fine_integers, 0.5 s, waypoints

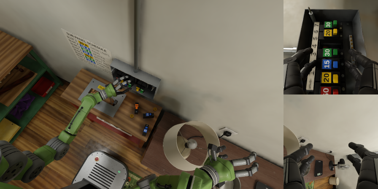R 482 -539 1369, 72 -61 -33, -4 -51 86, 90, tips 18 -53 146, 18 53 147, -18 53 147, -18 -53 147. L 671 32 1090, 83 -56 1, 2 0 -100, 90, tips 18 53 146, 18 -53 147, -18 -43 148, -18 44 147. Base. Camera 296 -211 1972, 36 14 -92, 45 -89 4
48170,-53865,136854,19590,4423,8606,9047,1842,-5304,14634,1842,5343,14689,-1842,5342,14689,-1842,-5341,14689,67142,3175,109013,-8474,16246,-16322,9035,1844,5300,14645,1842,-5335,14665,-1842,-4328,14751,-1842,4402,14749,0,0,0

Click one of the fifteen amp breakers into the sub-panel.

47965,-53909,136905,19592,4417,8613,9097,1842,-5315,14633,1842,5395,14612,-1842,5396,14612,-1842,-5392,14612,60585,3056,109096,-8432,16265,-16337,9089,1843,5319,14643,1842,-5373,14661,-1842,-5137,14641,-1842,5010,14640,-14,-1,0
